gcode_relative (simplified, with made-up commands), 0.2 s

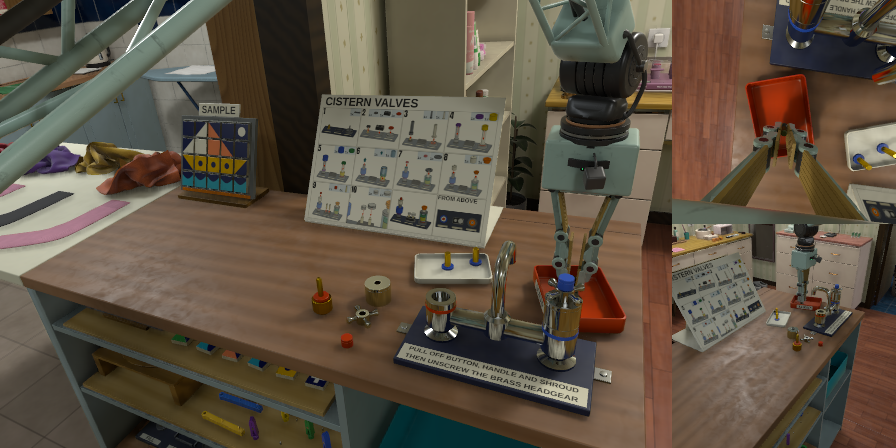R 925 -316 906, 0 0 -100, 0 100 0, 10. Camera 141 -331 1399, 77 45 -46, 46 -88 -10

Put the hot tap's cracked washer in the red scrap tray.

G91 G1 X-0.2 Y0.2 Z0.4 A0.0 B0.0 C0.0 S25.6
